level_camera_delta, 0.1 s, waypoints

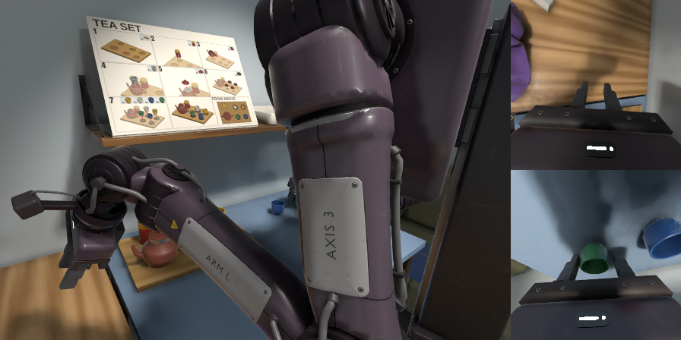R 195 469 1064, -12 91 40, -95 1 -31, 61. L -289 312 383, -51 86 7, -50 -36 79, 30. Base. Camera 502, 1 31 95, 100 -5 0

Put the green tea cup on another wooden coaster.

R500500500500500500490 L500500500501499500500 B500500500
